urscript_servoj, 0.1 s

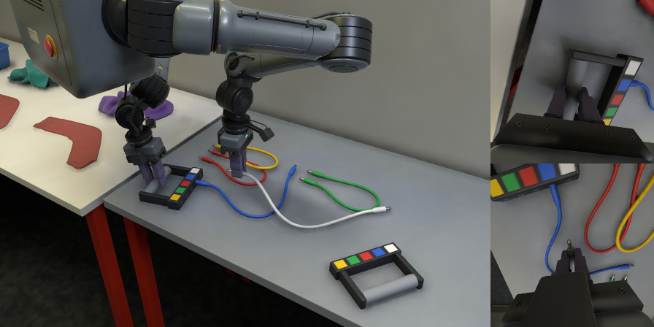R joints 79 35 -118 129 -68 -28 63, 262 -156 872, 0 0 -100, 88 47 0, 13. L joints 60 3 -127 125 -68 -56 61, 113 19 819, 11 -18 -98, 51 -84 21, 27. Torso joints 488. Base. Camera -375 -987 1589, 52 65 -55, 77 -64 -4
servoj([1.3746, 0.6037, -2.0588, 2.2492, -1.1856, -0.4957, 1.1042]) # right
rq_move(221) # right
servoj([1.0545, 0.0510, -2.2155, 2.1788, -1.1902, -0.9823, 1.0648]) # left
rq_move(182) # left
set_torso([0.488])
set_base([0.000, 0.000, 0.0000])

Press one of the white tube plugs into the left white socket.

servoj([1.3381, 0.4361, -2.0539, 2.1808, -1.2002, -0.5007, 1.1798]) # right
rq_move(255) # right
servoj([1.0533, 0.0509, -2.2178, 2.1795, -1.1874, -0.9897, 1.0640]) # left
rq_move(255) # left
set_base([0.000, 0.000, 0.0001])
